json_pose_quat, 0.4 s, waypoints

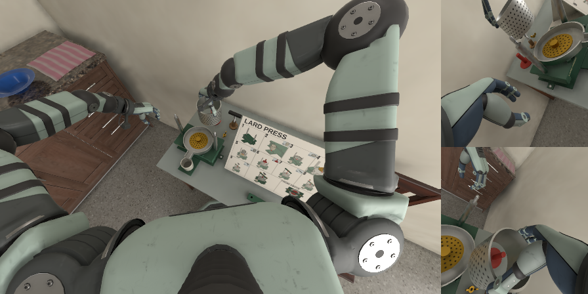R 547 -14 254, 1 1 -100, 91 41 1, 81, tips 13 -19 99, 18 94 102, 3 94 103, -11 91 101. L 571 248 172, 1 1 -100, -56 83 0, 34, tips 12 -16 105, 20 -63 106, 5 -62 105, -8 -34 55. Base. Head -8 64. Camera 118 -7 738, 43 -6 -90, -14 -99 0
{"right": {"position": [0.547, -0.014, 0.254], "rotation": [0.000, -0.544, -0.839, -0.006], "gripper": 0.081, "thumb": [0.013, -0.019, 0.099], "index": [0.018, 0.094, 0.102], "middle": [0.003, 0.094, 0.103], "ring": [-0.011, 0.091, 0.101]}, "left": {"position": [0.571, 0.248, 0.172], "rotation": [0.006, -0.292, 0.956, 0.001], "gripper": 0.034, "thumb": [0.012, -0.016, 0.105], "index": [0.020, -0.063, 0.106], "middle": [0.005, -0.062, 0.105], "ring": [-0.008, -0.034, 0.055]}, "base": [0.000, 0.000, 0.000], "head": [-0.140, 1.118]}

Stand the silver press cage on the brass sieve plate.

{"right": {"position": [0.491, 0.046, 0.220], "rotation": [0.003, -0.544, -0.839, 0.000], "thumb": [0.011, 0.002, 0.105], "index": [0.016, 0.076, 0.107], "middle": [0.004, 0.086, 0.104], "ring": [-0.010, 0.085, 0.103]}, "left": {"rotation": [0.007, -0.292, 0.956, 0.004], "thumb": [0.012, -0.015, 0.105], "index": [0.020, -0.062, 0.106]}, "head": [-0.140, 1.117]}
